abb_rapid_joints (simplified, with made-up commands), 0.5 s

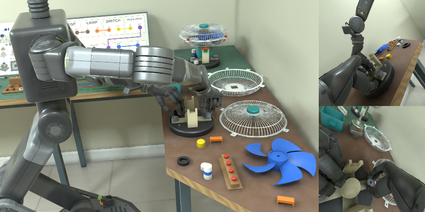R joints 96 41 -121 94 -105 27 -154, 529 -148 49, -1 1 -100, 78 62 0, 16, tips 15 30 124, 24 60 126, 6 62 125, -10 43 56, -22 42 51. L joints 27 20 -58 109 14 -34 19, 418 -101 50, 35 -44 -82, -51 65 -57, 29, tips 15 -25 124, 24 -69 125, 6 -69 126, -10 -40 66, -21 -39 60. Torso joints 313. Camera 110 -1194 688, 19 86 -47, 96 -26 -7
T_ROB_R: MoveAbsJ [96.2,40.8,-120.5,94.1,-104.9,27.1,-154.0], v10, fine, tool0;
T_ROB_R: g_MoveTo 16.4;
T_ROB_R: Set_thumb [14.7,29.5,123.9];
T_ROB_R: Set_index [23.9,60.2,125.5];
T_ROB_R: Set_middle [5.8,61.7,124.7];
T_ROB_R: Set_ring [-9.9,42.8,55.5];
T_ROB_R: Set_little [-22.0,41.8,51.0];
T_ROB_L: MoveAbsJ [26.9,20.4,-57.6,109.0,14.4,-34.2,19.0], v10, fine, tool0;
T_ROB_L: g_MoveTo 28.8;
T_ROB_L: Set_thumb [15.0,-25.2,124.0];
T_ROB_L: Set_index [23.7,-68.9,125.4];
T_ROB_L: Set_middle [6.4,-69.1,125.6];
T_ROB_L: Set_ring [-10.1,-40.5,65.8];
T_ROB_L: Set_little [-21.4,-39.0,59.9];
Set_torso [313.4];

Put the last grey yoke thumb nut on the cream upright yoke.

T_ROB_R: MoveAbsJ [89.1,37.4,-110.4,101.0,-135.9,59.6,-94.9], v100, fine, tool0;
T_ROB_R: g_MoveTo 1.6;
T_ROB_R: Set_thumb [17.7,48.5,117.8];
T_ROB_R: Set_index [21.8,49.3,122.2];
T_ROB_R: Set_middle [5.7,53.8,121.6];
T_ROB_R: Set_ring [-10.1,42.6,55.6];
T_ROB_R: Set_little [-21.6,41.8,51.0];
T_ROB_L: MoveAbsJ [26.2,20.3,-57.8,108.3,14.0,-33.7,19.0], v20, fine, tool0;
T_ROB_L: g_MoveTo 47.8;
T_ROB_L: Set_thumb [20.0,-6.3,125.1];
T_ROB_L: Set_index [23.8,-68.9,125.5];
T_ROB_L: Set_middle [6.4,-69.2,125.6];
T_ROB_L: Set_ring [-10.2,-40.4,65.1];
T_ROB_L: Set_little [-21.0,-38.9,59.6];
